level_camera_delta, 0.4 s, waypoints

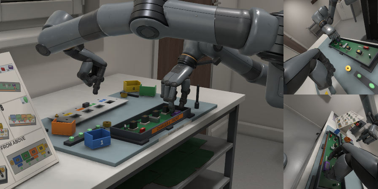R 125 422 1455, -2 100 -2, -71 -3 -70, 20, tips 17 21 123, 26 72 125, 6 44 75, -13 40 66. L -131 355 1374, 1 100 0, -75 1 -67, 0, tips 24 -43 81, 23 -47 124, 6 -44 75, -13 -40 67. Base. Camera 476, 1 26 97, 100 -4 0

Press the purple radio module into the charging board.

R501488499499498500501t499500500i500500500m500500500r500500500 Lt501499500i500500500m500500500r500500500 B500500500
